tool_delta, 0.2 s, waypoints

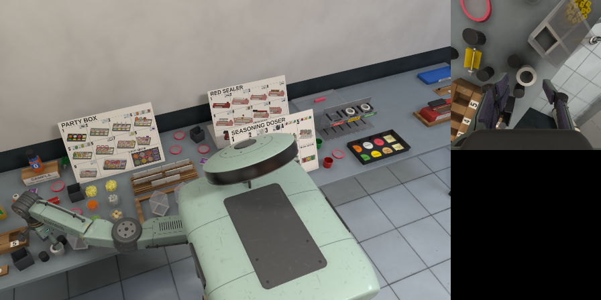R -665 1239 697, 0 100 0, 78 0 -63, 64. Base. Camera 2107, 0 72 69, 100 0 0

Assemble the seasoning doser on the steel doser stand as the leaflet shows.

R501500511500500492500 B500500500
